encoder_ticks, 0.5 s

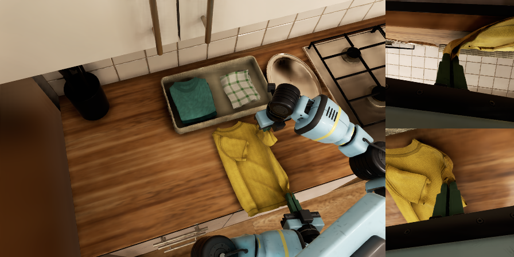R joints 125 23 -77 59 84 -103 44, 657 -210 1008, 6 -1 -100, -16 -99 0, 2. L joints 129 -9 -104 118 -152 95 105, 423 -154 964, 85 -33 -41, 40 91 11, 3. Torso joints 370. Base. Camera 397 230 1944, 37 -21 -91, -48 -88 1
3471,2311,1167,2717,3004,877,2551,2,3511,1941,861,3385,321,3133,3246,3,370,0,0,2048

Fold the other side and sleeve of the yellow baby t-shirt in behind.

3489,2270,1152,2687,3013,885,2474,0,3534,1959,864,3406,350,3134,3458,0,367,0,0,2048
